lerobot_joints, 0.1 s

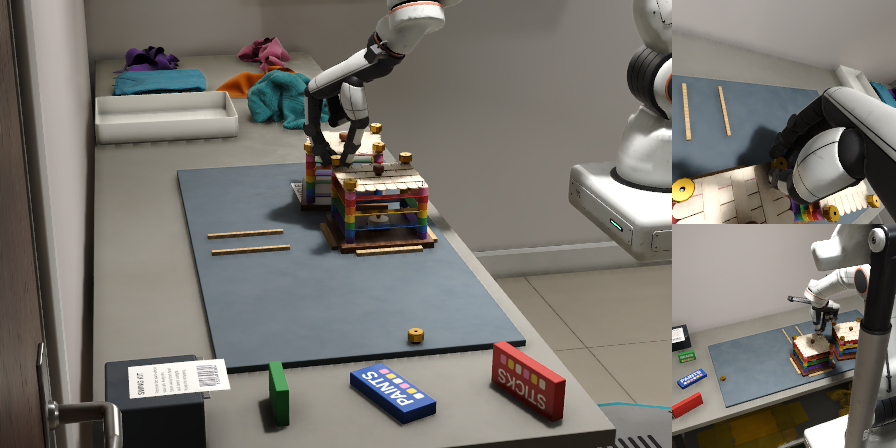R joints 2 9 118 -55 37 66, 618 -87 139, 0 1 -100, 74 -67 -1, 11, tips 20 49 176, 34 81 178, 9 83 178, -15 60 80, -31 59 72. Torso joints 482. Base. Camera 981 1706 711, -18 -92 -36, -98 20 0
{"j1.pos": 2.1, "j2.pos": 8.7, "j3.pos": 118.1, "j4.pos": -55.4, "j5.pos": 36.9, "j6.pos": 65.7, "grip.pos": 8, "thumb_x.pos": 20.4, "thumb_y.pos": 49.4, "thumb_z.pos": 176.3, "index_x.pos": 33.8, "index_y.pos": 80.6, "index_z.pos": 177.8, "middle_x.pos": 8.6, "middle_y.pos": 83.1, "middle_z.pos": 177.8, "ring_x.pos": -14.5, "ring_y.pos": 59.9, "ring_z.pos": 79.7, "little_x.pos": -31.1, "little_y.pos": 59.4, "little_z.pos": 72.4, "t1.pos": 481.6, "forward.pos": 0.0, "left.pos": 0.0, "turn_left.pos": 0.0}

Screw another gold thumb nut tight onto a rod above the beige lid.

{"j1.pos": -2.4, "j2.pos": 14.0, "j3.pos": 111.1, "j4.pos": -61.5, "j5.pos": 56.9, "j6.pos": 80.3, "grip.pos": 0, "thumb_x.pos": 22.8, "thumb_y.pos": 65.1, "thumb_z.pos": 171.5, "index_x.pos": 32.0, "index_y.pos": 72.4, "index_z.pos": 175.0, "middle_x.pos": 8.2, "middle_y.pos": 74.5, "middle_z.pos": 174.0, "ring_x.pos": -14.8, "ring_y.pos": 60.3, "ring_z.pos": 79.3, "little_x.pos": -30.1, "little_y.pos": 58.6, "little_z.pos": 72.9, "t1.pos": 481.6, "forward.pos": -0.1, "left.pos": 0.1, "turn_left.pos": 0.0}
